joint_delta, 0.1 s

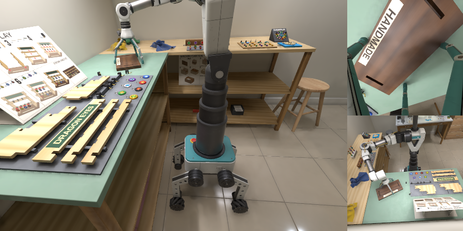R joints 102 71 -110 94 -89 77 -7, 511 -393 829, 1 1 -100, -87 -49 -1, 175, tips 0 -114 189, 86 60 193, -85 49 195. Torso joints 303. Base. Camera 143 709 1143, 8 -81 -58, -100 -6 -5

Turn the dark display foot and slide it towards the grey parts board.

R496496505504499506311500t500514506i496487504m503498501
